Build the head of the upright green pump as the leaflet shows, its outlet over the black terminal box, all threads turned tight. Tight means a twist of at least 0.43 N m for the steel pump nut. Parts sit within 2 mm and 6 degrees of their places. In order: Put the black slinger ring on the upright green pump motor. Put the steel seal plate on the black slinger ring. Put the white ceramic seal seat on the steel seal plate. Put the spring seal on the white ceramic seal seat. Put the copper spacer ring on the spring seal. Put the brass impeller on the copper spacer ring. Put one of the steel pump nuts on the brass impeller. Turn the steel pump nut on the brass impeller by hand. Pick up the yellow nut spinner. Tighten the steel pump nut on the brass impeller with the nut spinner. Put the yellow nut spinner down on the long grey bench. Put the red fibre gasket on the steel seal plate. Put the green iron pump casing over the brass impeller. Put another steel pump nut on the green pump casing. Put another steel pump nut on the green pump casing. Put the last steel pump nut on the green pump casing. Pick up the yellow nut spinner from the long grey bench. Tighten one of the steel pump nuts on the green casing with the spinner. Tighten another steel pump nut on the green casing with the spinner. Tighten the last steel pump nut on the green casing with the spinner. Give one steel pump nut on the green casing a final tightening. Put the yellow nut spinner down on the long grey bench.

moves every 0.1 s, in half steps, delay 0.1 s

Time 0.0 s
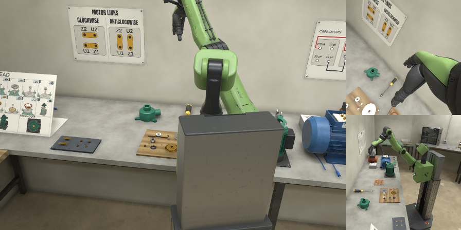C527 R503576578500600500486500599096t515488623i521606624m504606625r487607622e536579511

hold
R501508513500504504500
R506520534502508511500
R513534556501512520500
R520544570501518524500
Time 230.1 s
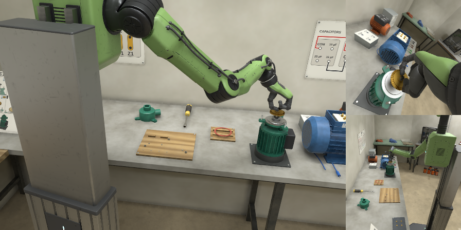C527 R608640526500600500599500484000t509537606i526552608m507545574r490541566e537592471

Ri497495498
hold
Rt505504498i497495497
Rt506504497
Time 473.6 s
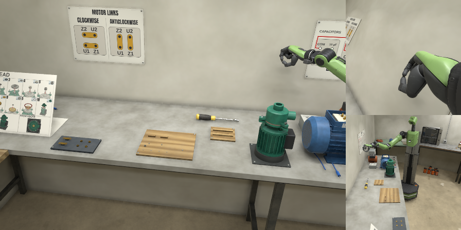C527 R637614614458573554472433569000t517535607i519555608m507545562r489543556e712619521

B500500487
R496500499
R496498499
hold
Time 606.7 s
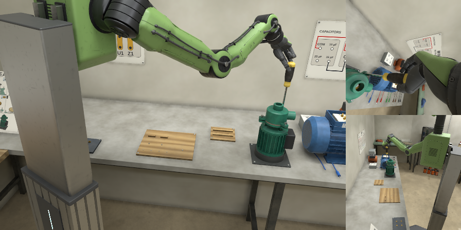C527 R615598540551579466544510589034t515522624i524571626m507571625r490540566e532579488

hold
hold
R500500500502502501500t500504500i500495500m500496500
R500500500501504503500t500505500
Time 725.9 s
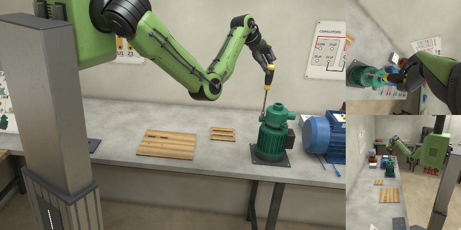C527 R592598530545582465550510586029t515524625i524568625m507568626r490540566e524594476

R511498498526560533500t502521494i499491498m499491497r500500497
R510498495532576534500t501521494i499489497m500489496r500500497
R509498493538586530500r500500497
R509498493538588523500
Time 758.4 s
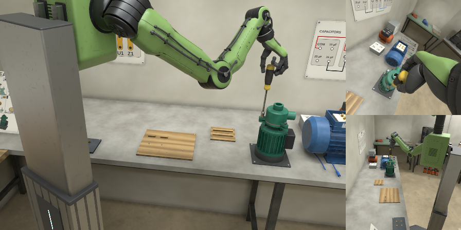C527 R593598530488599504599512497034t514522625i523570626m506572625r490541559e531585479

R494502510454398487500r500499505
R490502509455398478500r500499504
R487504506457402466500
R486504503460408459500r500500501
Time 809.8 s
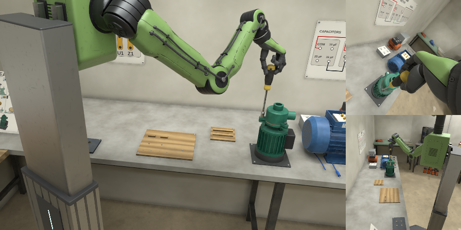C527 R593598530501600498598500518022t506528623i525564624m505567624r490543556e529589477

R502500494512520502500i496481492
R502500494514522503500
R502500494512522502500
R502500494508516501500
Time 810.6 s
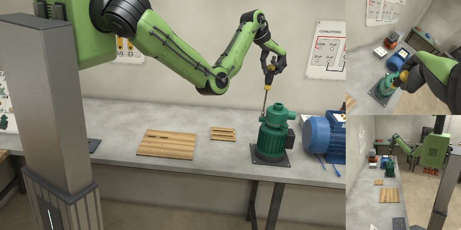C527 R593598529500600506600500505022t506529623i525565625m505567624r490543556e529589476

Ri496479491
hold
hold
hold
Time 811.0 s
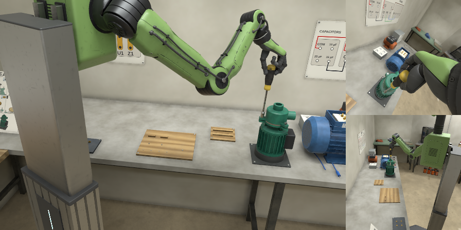C527 R593598529500600506600500504022t507529623i526564625m505567624r490543556e529589476

hold
hold
R500500500500500500500t513521493i497489496m500489496
R500500500496494499500t499500500i500499500m500499500
R499500502490484498500t500499500i500502500m500501500
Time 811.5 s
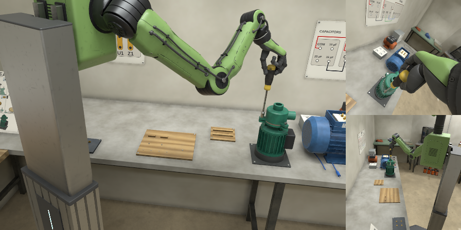C527 R593598529499600506600500505022t507528623i526565625m505567624r490543556e529589476

R499498502482474497500t500498500i500503500m500503500
R498500506472454494500t501498500i500504500m500504500
R497500507463440490500t503494500i499505500m500505500r500499502
R495500507469450490500t505496500i498504500m501504500r500498506
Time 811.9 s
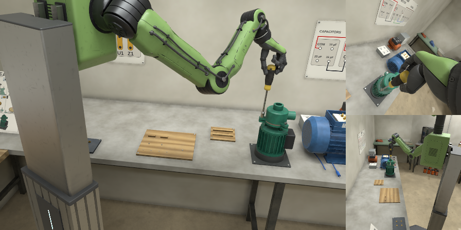C527 R593598529502600493597499525029t507525623i526568625m505570625r490543556e529589477

R496500505480466490500t506498501i498502501m501501501r500497507
R494502504483466489500m501498501r500498506
R495502502480462486500t503501501r500499504
R497500503485472490500m500499500
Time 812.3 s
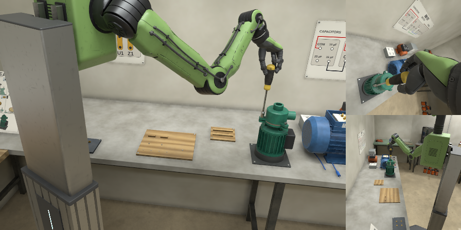C527 R593598529515596478584500554036t513521624i524572626m506573625r490540563e528590478

Rr500500502
Rt501500500
hold
hold
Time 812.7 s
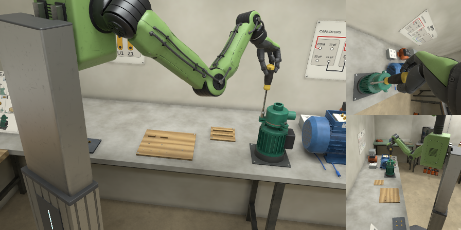C527 R593598530522594473577500564034t514522624i524571626m506571625r490540566e527591477

hold
hold
R497500501
hold
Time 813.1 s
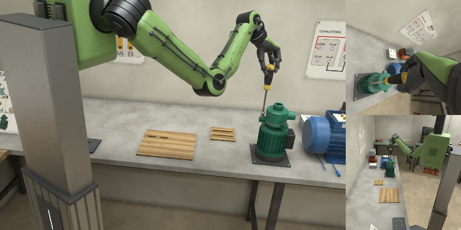C527 R593598530522594473577500564035t515522624i524571626m506571625r490540566e527591477

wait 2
Rt500505500i500493500m500495500
hold
Rt500505500i500493500m500495500
Ri499496499m500498499
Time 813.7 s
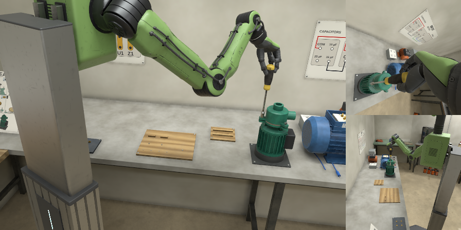C527 R592598530522594474577500564028t515525625i524567626m506568626r490540566e527591477

Rt502520494i498489496m500491496r500500498
Rt504535486i497483493m499485493r500500497
R500498500502502501500t505541481i497479492m499481492r500500497
R501498498505508504500t505539482r500500497
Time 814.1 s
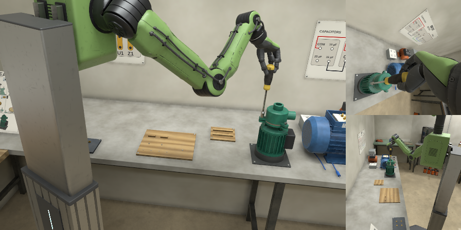C527 R592598530522594474577500564023t515527624i524565625m506566625r490540564e527591477

R501498498509516505500i497478492m499481492r500500497
R503498497512522509500r500500497
R503498497514526509500r500500497
R503498497516528508500
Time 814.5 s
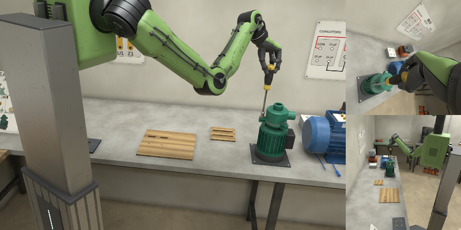C527 R593598530513597479585500552022t511528624i525564625m505566625r490540560e528590478

R501498496516528508500t510539482r500501497
R501498496516528508500
R501498496516528508500
R500498496517530506500t512538482i494479491m501482492r500501499
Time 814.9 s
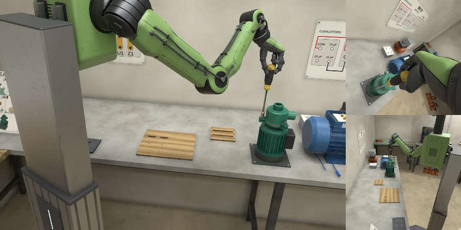C527 R593598530504599488594500534020t509529623i527563625m504565624r490541557e529589478

R500498496516528504500
R500498496514524503500t516538482i494479491r500501499
R500498496509518504500
Rt519538482i495479491m501481492r500501499
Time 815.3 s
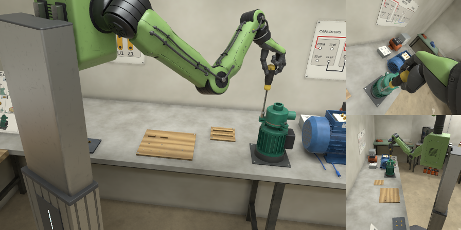C527 R593598529501600497598500520020t505530623i525563625m504566624r490542556e529589477

hold
Rt521538482i495478491
hold
Rt522538481i493478490
hold
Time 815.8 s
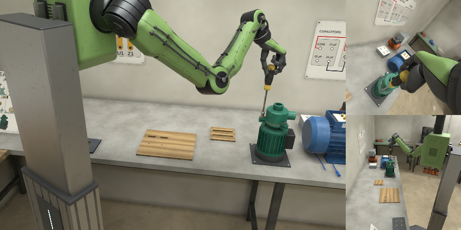C527 R593598529501600498598500518020t507530623i528562625m506566624r490543555e529589477

hold
Rt523539480
R498498499
hold
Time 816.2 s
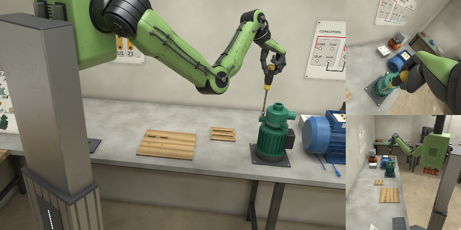C527 R593598529501600498598500518021t509529623i524565626m505566624r490543555e529589477

hold
R501498498506510500500
R499498497512518502500
R500498496515522501500
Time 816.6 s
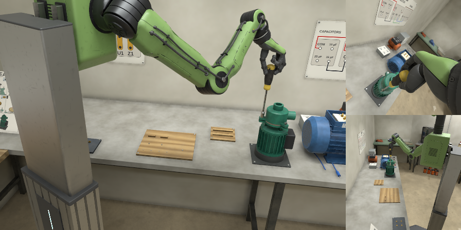C527 R593598529500600499599500517022t511529623i524566626m505566624r490543555e529589477

R500498496513522501500
R501498498508514501500
R500498500504508501500
hold
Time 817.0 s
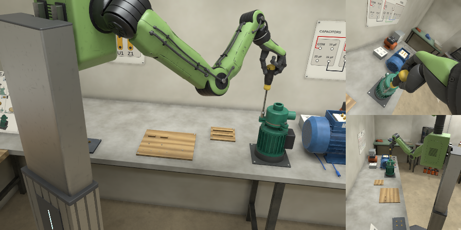C527 R593598529500600506600500505022t511529623i524566626m505566624r490543555e529589475

hold
R500498500500500500500t511521494i498486496m500490497
R500498500496496500500t501500500i500499500m500499500
R499498502489486500500t500498500i500501500m500501500
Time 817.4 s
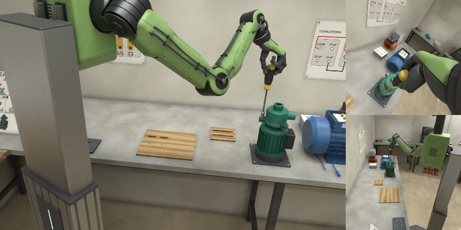C527 R593598529500600506600499507022t511529624i524566626m505566625r490543555e529589475

R499498504484474498500t500498500i499503500m500503500
R498498506472454494500t501498500i499504500m500504500
R496498505463440490500t502494500i499505499m500507500r500499503
R496500505469450490500t503495500i500503499m501505500r500498506
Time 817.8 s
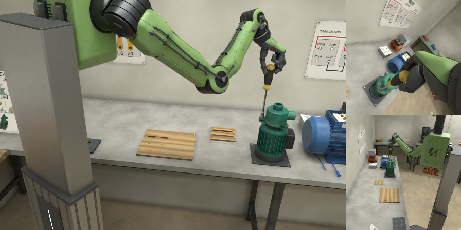C527 R593597530504599490595499531029t511525624i524570626m505569625r490543555e529589477

R496500505479466492500t503497500i500501499m501501500r500498508
R495502502483466489500t502500501i500499500m501498501r500498506
R495502502480462486500r500499504
R495502502485472490500t501501500r500500503
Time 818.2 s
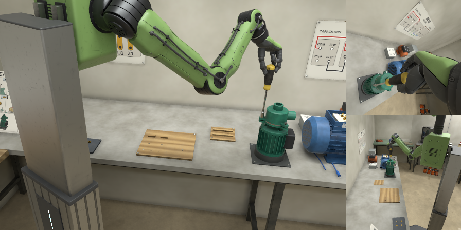C527 R592598530517596476582500557035t514521624i523572625m506572625r490540564e528590478

hold
hold
hold
hold
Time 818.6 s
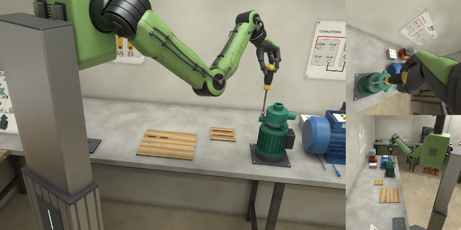C527 R592598530522594473577500564034t515522624i523571625m506571626r490540566e527591477

hold
R500500500
hold
R502500501
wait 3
Rt500504501i500495500m500494500
hold
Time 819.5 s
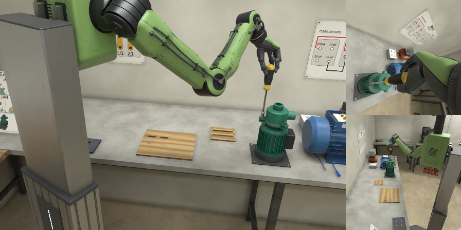C527 R593598530522594473577500564034t515522624i523571625m506571626r490540566e527591477

Rt500504500i500495500m500494500
Rt500501500i500495500m500499500
Ri500495500
Rt500503499i500499500m500498499
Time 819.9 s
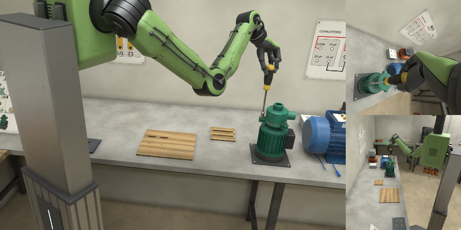C527 R592598530522594473577500564027t515524625i524565626m506566626r490540566e527591477

Rt502519495i499494498m500490496r500500498
Rt504534488i498486495m500484493r500500497
Rt505542481i497480492m499479490
Rr500500497
R498500499502504501500i497479492m499478490r500500497
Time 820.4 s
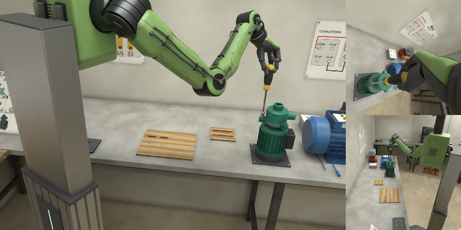C527 R593598530522594473577500564023t515527624i524565625m506565625r490540563e527591477

R501500498505510504500m500479490
R503500497509516505500r500500497
R503500497512524509500
R503500497515528510500
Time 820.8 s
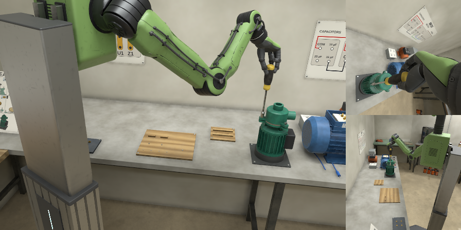C527 R592598530518595476581500559022t514528624i524564625m505565625r490541560e528590478

R503500497516528508500r500501498
R501500496516528508500
R501500496516528508500t511540481r500501498
R501500496516530508500
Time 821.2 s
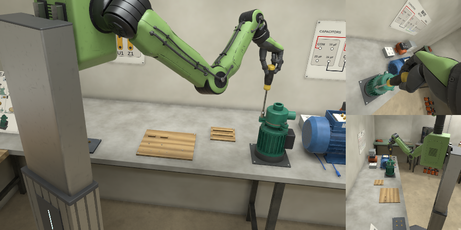C527 R593598530508598484591500542021t509528624i524563625m505565625r490541557e529589478

R502500494517530506500t514541481r500501499
R500500494515526506500
R500500496512522502500t518541481r500501499
R499500497509516504500
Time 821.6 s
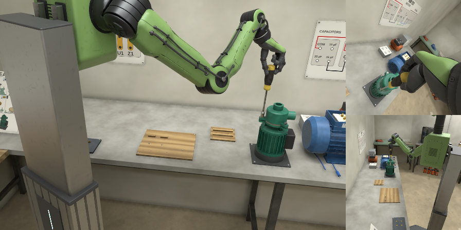C527 R593598529502600494597500524020t505528623i524561625m505565625r490542556e529589477

Rt521541480
hold
hold
R499500497506510500500t523541480i496482492
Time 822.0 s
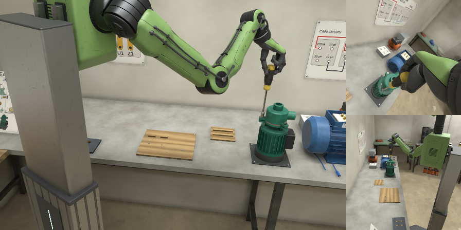C527 R593598530501600498598500518020t505528623i524561625m505565625r490543555e529589477

R500500496510518502500
R500500494514522503500
R501500496512522502500t525542479
R500500496508516501500
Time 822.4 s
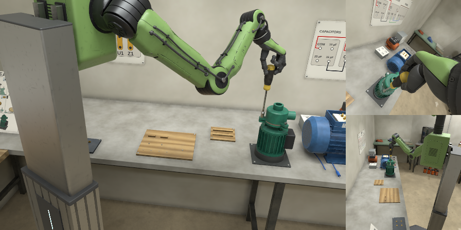C527 R593598530500600503600499510020t504529623i523561625m506566625r490543555e529589476

hold
hold
Ri497481491m499477490
Rt520535486i497484493m500481492
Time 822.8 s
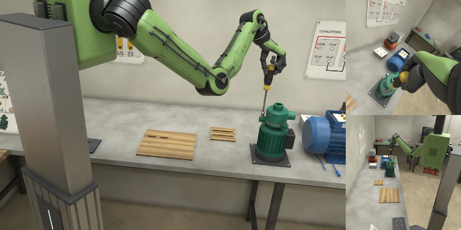C527 R593598529500600507600499505019t504529623i524561625m505566625r490543555e529589475

R501500498499502502500t509513498i498493498m501493498
R501498498496496500500t499498500i499499500m502501500
R502498501490486498500t499496500i499501500m501503500
R500498504484474498500t499496500i499502500m501504500
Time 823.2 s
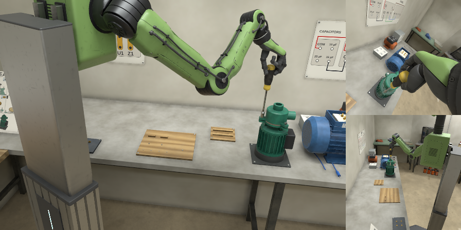C527 R593598529500600504600500507021t504528623i525563625m504566625r490543555e529589476

R498498506472456494500t500496500i499503500m501505500
R495498507463440490500t505493501i499508500m501507500r500498504
R495498507468448490500t508495501i500506500m501504500r500497506
R496498505479464492500t509498501i500504500m501500500r500498508
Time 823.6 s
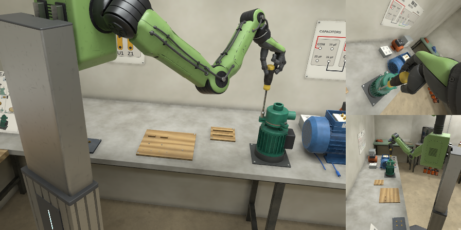C527 R593597529507599484592500540034t506522623i524569625m506573625r490542558e529589478

R497500503483466489500
R495502502480462486500t504501500r500500504
R495502502485472490500
R497500501493488495500
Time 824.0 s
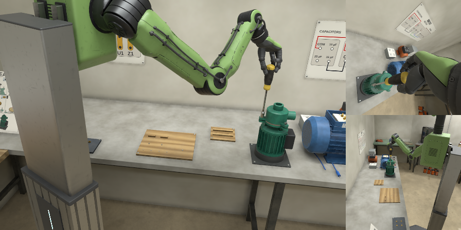C527 R593597530518595475580500560035t513521624i524571625m506572625r490540564e528590477

Rr500500501
hold
Rt501502500i500496500m500497500
Rt500504500i500495500m500495500
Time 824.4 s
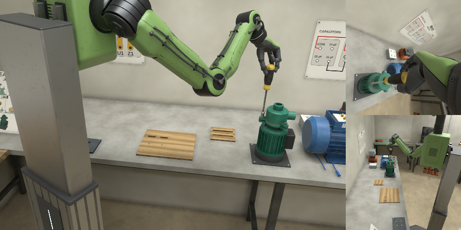C527 R592597530522594474577500564035t515522624i524571625m506572625r490540566e527591477

Ri500495500m500495500
Rt500503500i500494500m500495500
Rt500499500i500494500m500495500
Rt501505499i500497499m500497499
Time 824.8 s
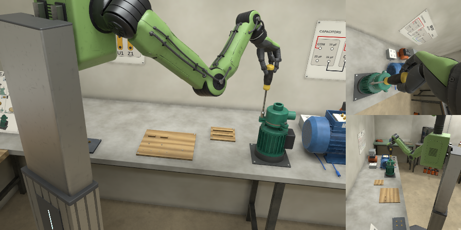C527 R592597530522594474577500564027t515524624i524565626m507566626r490540566e527591477

Rt502523494i498491497m499492496r500500498
Rt504538486i497485494m499486493r500500497
Rt505540482i497481492m499483491r500500497
Rt505540482i497478492m499481491r500500497
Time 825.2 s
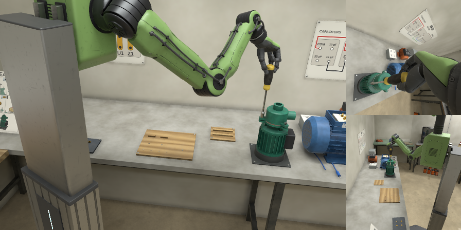C527 R593597530522594474577500564023t515527624i523565625m506565625r490540564e527591477

Rm499480491r500500497
Rr500500497
Ri497477491r500500497
R500496500
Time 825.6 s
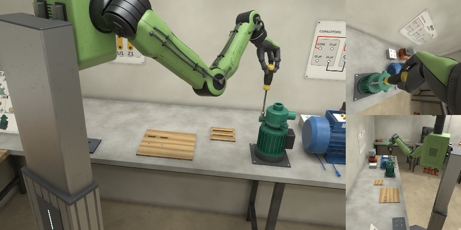C527 R592597530522594474577500564022t515528624i524565626m504564625r490540560e527591477

R500476500i496478491m501482491r500501497
R500450500
R500422500
R501410496r500501499
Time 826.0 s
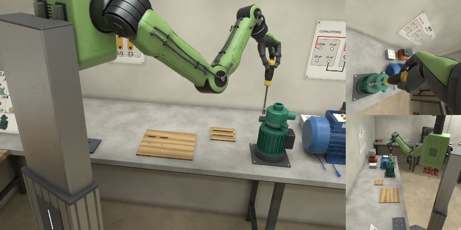C527 R593591530522594474577500564021t515527624i523565626m504563625r490541557e529589479

R525426480500508500500
R552454458500518500500
R571480444500524500500t504539482i497477491r500501500
R575494439500524500500
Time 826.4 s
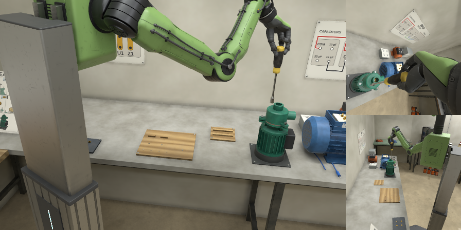C527 R599578524520594472582500557021t515527624i523565626m504563625r490542556e535579481

R563500447500520500500
R547498462500514500500
R523498479500508500500
R507498492
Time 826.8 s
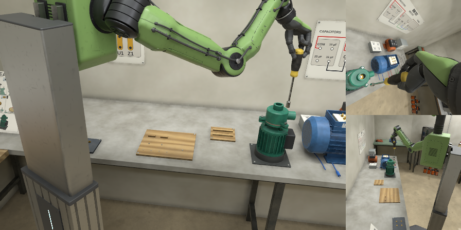C527 R612577514515594469589501545021t514527624i524564626m504563625r490543556e540573476

hold
hold
R502502501
R504506501
